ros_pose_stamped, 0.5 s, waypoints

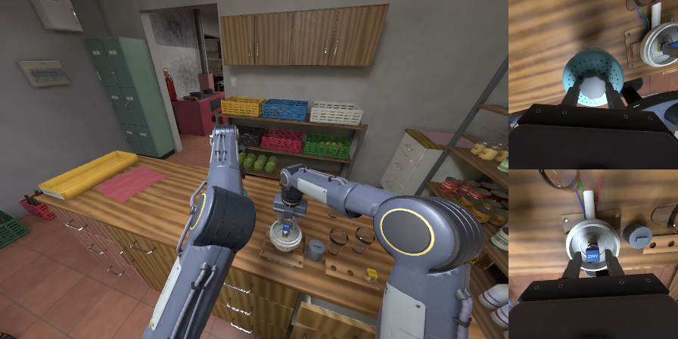R 507 -55 141, 0 0 -100, -18 -98 0, 44. L 553 167 240, 0 -1 -100, -54 -84 1, 46. Base. Camera 62 12 665, 83 11 -54, 13 -99 0
right_pose: {position: {x: 0.5065, y: -0.0547, z: 0.1412}, orientation: {x: 0.996, y: -0.090, z: 0.000, w: 0.001}}
right_gripper: {position: 0.0436}
left_pose: {position: {x: 0.5535, y: 0.1672, z: 0.2401}, orientation: {x: 0.959, y: -0.283, z: -0.001, w: 0.004}}
left_gripper: {position: 0.0462}
base: {forward: 0.0000, left: 0.0000, turn_left: 0.000}

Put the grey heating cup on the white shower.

right_pose: {position: {x: 0.4910, y: -0.1369, z: 0.1609}, orientation: {x: 0.996, y: -0.090, z: 0.000, w: 0.000}}
right_gripper: {position: 0.0466}
left_pose: {position: {x: 0.5533, y: 0.1669, z: 0.2404}, orientation: {x: 0.959, y: -0.283, z: -0.001, w: 0.004}}
left_gripper: {position: 0.0364}
base: {forward: 0.0000, left: 0.0001, turn_left: 0.000}
